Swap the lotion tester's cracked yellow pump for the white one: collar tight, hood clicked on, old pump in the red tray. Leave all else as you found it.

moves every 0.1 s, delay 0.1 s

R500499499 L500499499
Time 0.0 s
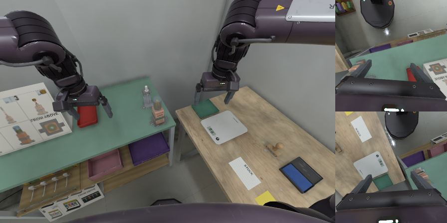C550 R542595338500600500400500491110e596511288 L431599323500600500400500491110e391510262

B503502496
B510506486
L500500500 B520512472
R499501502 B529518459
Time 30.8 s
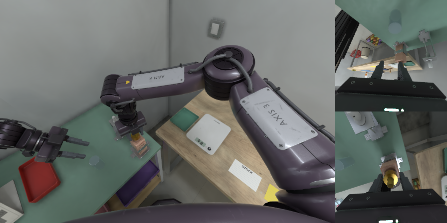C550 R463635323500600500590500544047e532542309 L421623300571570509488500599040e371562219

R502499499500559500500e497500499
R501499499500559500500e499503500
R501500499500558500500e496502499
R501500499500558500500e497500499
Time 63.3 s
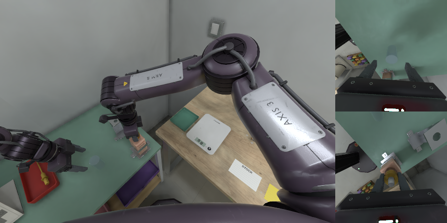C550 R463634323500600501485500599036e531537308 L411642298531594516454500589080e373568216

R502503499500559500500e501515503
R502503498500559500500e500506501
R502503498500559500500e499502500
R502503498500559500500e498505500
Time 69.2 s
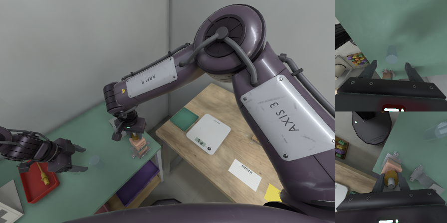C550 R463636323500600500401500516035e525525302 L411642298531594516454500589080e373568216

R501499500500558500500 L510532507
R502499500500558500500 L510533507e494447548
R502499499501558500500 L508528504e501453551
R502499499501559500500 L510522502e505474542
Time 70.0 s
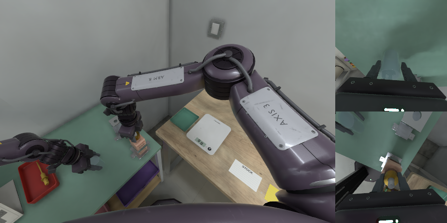C550 R463636322500600500530500595035e532542309 L418663302531594515455500589050e372545243

R502499498500559500500e497500499 L501499499500500500490
R502499498500558500500e496502499 L501500499500500500490
R502499498500558500500e497500499 L501500499500500500490
R502499498500558500500e496502499 L501499498500500500490
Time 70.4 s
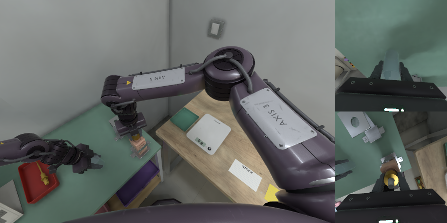C550 R463636323500600500593500536035e533542309 L418663302531594516455500589043e372544244

R501499498500558500500e496503499
R501499498500558500500e496502499
R501499498500558500500e496501499
R501499498500559500500e497501499
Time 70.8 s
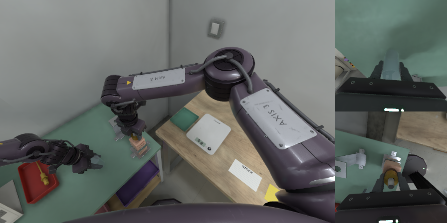C550 R463636323500600500586500450035e533543309 L418663302531594516454500589043e372544243

R501499498500559500500e497500499
R501499498500558500500e496502499
R501499498499558500500e496502499
R500499499500558500500e497501499
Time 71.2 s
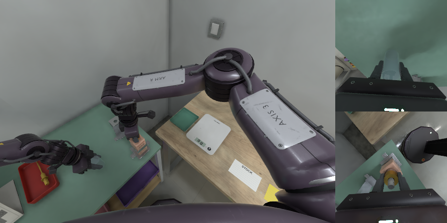C550 R463637323500600500514500401035e533543310 L418663302531594516455500589043e372544244

R500499499500559500500e497501499
R500499499500555500512e497501499
R501499499500534500500
hold
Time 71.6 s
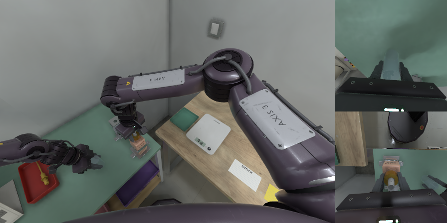C550 R463636322500600500433500426035e532543310 L417663302531594516455500589043e371544244

hold
R501499499500496500500
R501499499500475500500e495491497
R502500499500453500500
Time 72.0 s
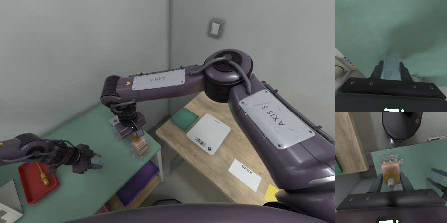C550 R463636323500600500428500431047e533543310 L418663302531594516455500589043e372544244

R501499499500443501500e494484495
R501499499500442501500
R502499499500442500500e491482492
R501499498500441500500
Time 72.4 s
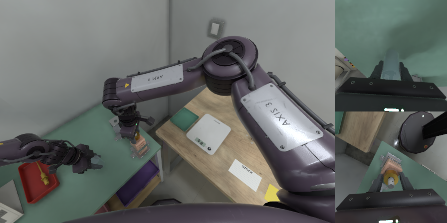C550 R463636323499600500499500400047e531536308 L418663302531594516455500589043e372544244

R501499499500442500500
R502499499500442500500e493492495
R502499499500442500500e497498498
R502499499500442501500e500503501
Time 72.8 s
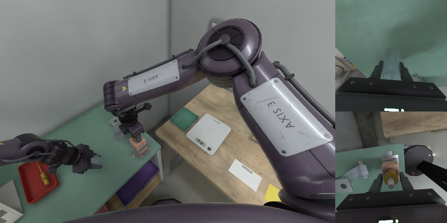C550 R463636323500600499578499437047e528530305 L418663302531594516455500589043e372544244

R501499499500442501500e499504501
R501500499500441500500e497504500
R501500499501441500500e497504500
R501499499500442501500e498500499
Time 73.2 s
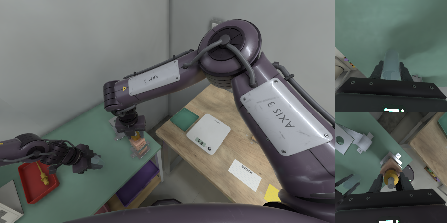C550 R463636323501600499598500521047e528530305 L418663302531594516455500589043e372544244

R501499499500442500500e498500499
R501499499500442500500e497502499
R501499499500442500500e498501499
R501499499500442500500e498500499
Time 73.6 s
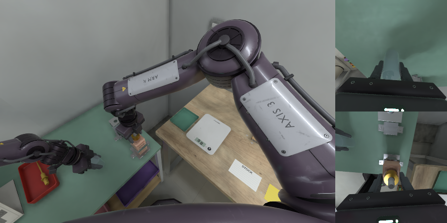C550 R463636323501600500544500590047e527530305 L418663302531594516455500589043e372544244

R501499499500441500500e498502500
R502500499500441500500e500503501
R502500499500442501500e499501500
R501499499500442500500e496497497
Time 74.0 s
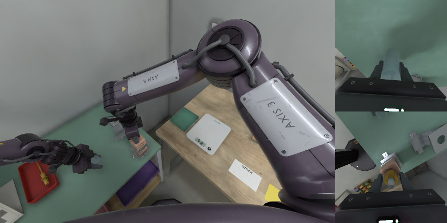C550 R463636323501600501457500590047e528530305 L418663302531594516455500589043e372544244

R501499499500442500500
R501499499500446500460
R501499499500466500460
R501499499500488500460
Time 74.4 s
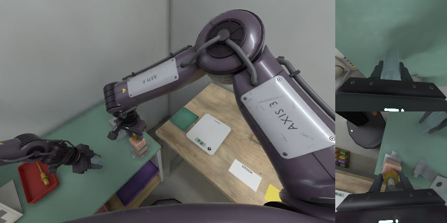C550 R463636323500600501403500526047e526526302 L418663302531594516455500589043e372544244

hold
hold
hold
R502499499500501500461
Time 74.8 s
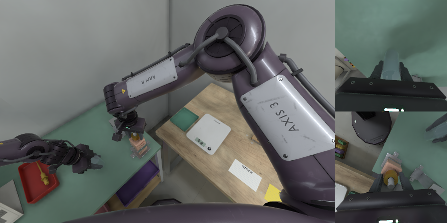C550 R463636323500600500401500515039e525525302 L418663302531594516455500589043e372544244

hold
R501499499500500500500
hold
hold
R501500499500525500500e504512507 L500488499
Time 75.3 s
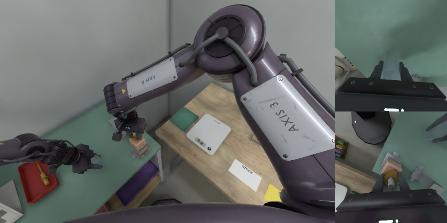C550 R463636323500600500401500516036e525525302 L418663302531594516455500589043e372544244

R501500499500550500500e509524513 L500475499
R501500499500558500500 L501464500
R501500499500559500500 L501457499
R501500499500559500500 L501452498e500545465
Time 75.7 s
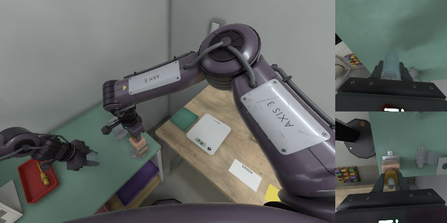C550 R463636323500600500435500576036e528532306 L417651303531594516454500589043e370547234

R501500499500558500500 L501452496e503536479
R501500499500558500500e502515504 L500452495e502513493
R501500499500558500500 L501452497e499495501
R501500499500558500500 L501456498e498488505
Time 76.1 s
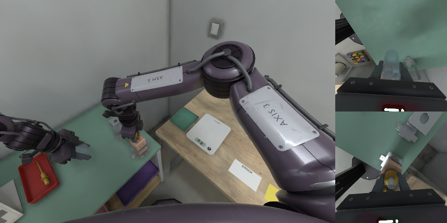C550 R463637323501600500519500598036e531539309 L418630303531594516454499589043e371564223

R501500499500559500500e499507501 L501461498e498488506
R501500499500559500500e498500499 L501468499e498485506
R501500499500558500500e498500499 L501477499e498484503
R501500499500558500500e498502500 L501486499e498488502
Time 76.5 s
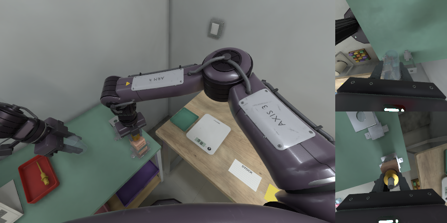C550 R463636323500600500589500546036e532543310 L417615302531594516454500589043e370559224

R501500499500558500500e499503500 L502493499e499492502
R501500499500559500500e497500499 L502497499
R501500499500559500500e497500499
R501500499500558500500e499502500
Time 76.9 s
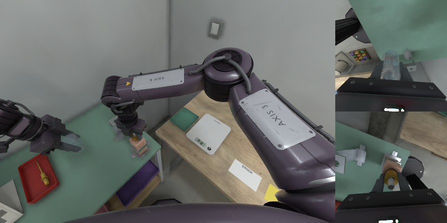C550 R463637323500600499591500459036e532543310 L418612302531594516455500589043e370556224

R501500499500558500500e499503500
R501500499500559500500e497501499
R501500499500559500500e499503500
R501500499500558500500e496502499
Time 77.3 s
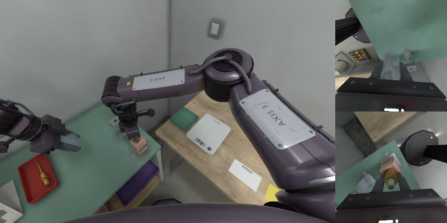C550 R463637323500600500525500403036e532543310 L418612302531594516455500589043e370556224

R501500499500558500500e497500499
R501500499500559500500e497501499
R501500499500555500511e497500499
R501500499500534500500
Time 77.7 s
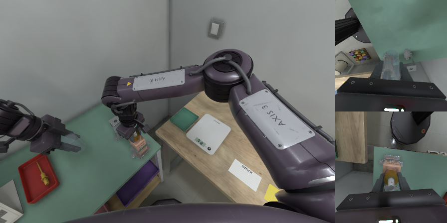C550 R463637323500600500440500420036e533544310 L418612302531594516455500589043e370557224

hold
hold
R502499498500496500500 L501499499
R502499498500477500500
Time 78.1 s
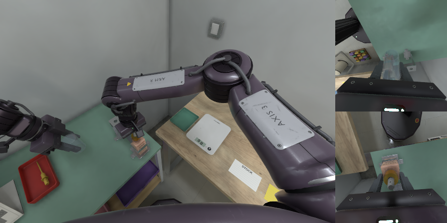C550 R463637323500600500427500432047e533544310 L418613302531594516455500589043e370557224

R502499499500457500500e494487496
R501499499500448500500
R501499499500446500500
R501499499500447500500e492484493
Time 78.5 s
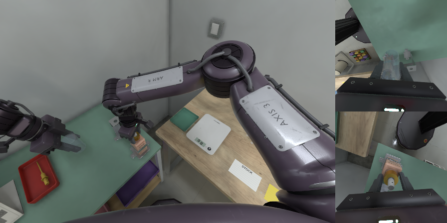C550 R463637323500600500482500402047e531539309 L418612302531594516455500589043e370557224

R502499499500447500500
R502499499500446500500
R501499499500447501500e496495497
R501499499500447501500e499501500
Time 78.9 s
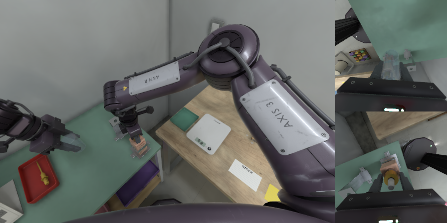C550 R463637323500600499560499420047e528532306 L418612302531594516455500589043e370556224

R502499499500447500500e499504501
R501499499500447500500e498503500
R501500499500446500500e498501499
R501499499501446501500e497500499
